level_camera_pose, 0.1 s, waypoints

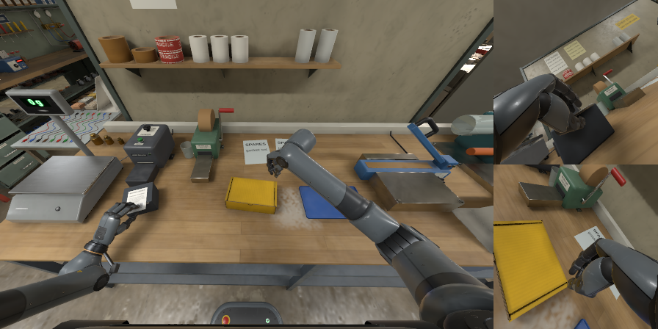R 119 527 462, 7 99 -13, -45 15 88, 6, tips 17 36 123, 24 58 124, 6 58 125, -14 58 121. L -447 599 323, 24 47 85, -13 88 -45, 18, tips 17 -30 124, 25 -65 125, 6 -63 125, -14 -63 121. Base. Head 0 46. Camera 1536, 0 72 70, 100 0 0
R530632366507599487455515588006t500500500i500500500m500500500r500500500 L388650331524547585487588455018t500500500i500500500m500500500r500500500 B500500500 E500500

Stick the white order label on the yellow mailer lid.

L388650331524547585487588455007t500494500i499506500m500506500r500505500
